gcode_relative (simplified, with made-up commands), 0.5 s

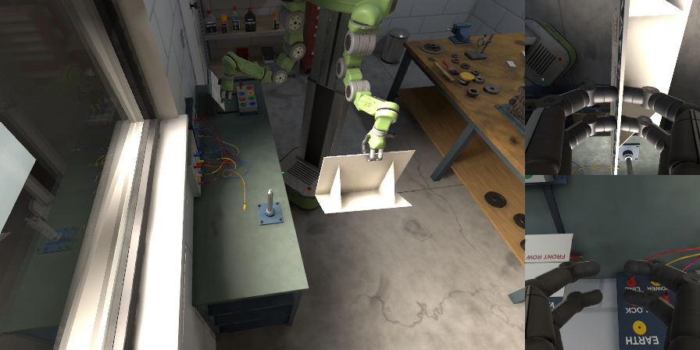R 425 -397 206, 18 -16 -97, 67 74 0, 23, tips 18 -19 131, 18 20 131, -18 19 130, -18 -19 131. L 365 492 280, 0 1 -100, 70 72 1, 0, tips 18 13 129, 18 -2 128, -18 -2 129, -18 13 129. Base. Camera 1354 698 1250, -48 -41 -78, -65 76 -1

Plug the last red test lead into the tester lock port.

T1 G91 G1 X-0.2 Y-0.2 Z-33.5 A0.0 B0.0 C0.0 S23.2
T2 G91 G1 X-0.3 Y-0.3 Z-33.6
